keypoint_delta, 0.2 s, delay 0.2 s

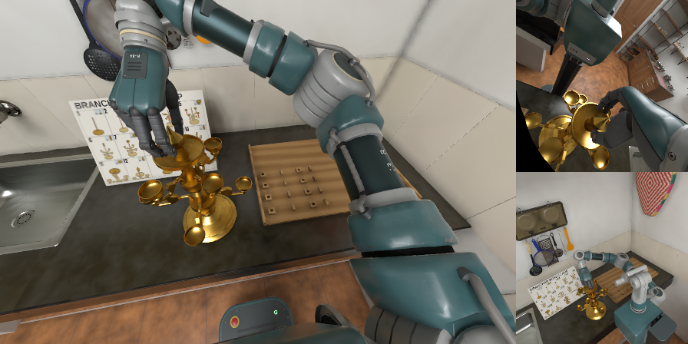R -160 210 254, 0 100 -1, -6 -1 -100, 42, tips 15 18 124, 24 75 125, 6 75 125, -10 40 66, -21 39 59. Base. Head -10 50. Camera 544, 0 77 64, 100 0 0

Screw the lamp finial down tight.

R500501500500499492499500509t500504500i500495500m500495500r500500499l500500500 B500500500
